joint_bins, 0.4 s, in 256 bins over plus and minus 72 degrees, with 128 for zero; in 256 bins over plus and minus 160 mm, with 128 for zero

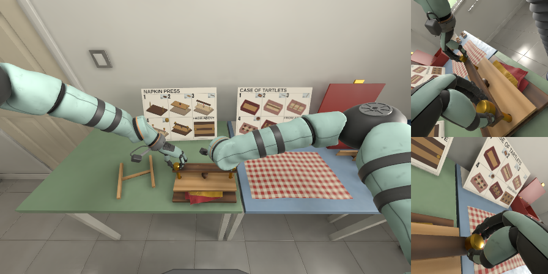R joints 100 42 -96 112 101 -115 174, 477 -108 124, 0 -1 -100, 75 -66 1, 19, tips 12 26 103, 21 58 105, 5 57 105. L joints 124 48 -142 99 7 32 67, 481 114 126, 0 1 -100, -4 100 1, 20, tips 14 -22 105, 21 -54 105, 5 -54 105. Torso joints 240. Base. Head 0 34. Camera 151 -3 573, 74 0 -67, 0 -100 0

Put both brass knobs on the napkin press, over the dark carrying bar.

172 105 77 117 150 183 128 11 129 128 128 128 128 128 128 127 127 121 127 137 116 103 151 120 15 128 128 128 128 128 128 128 128 128 128 128 128 128 128 128
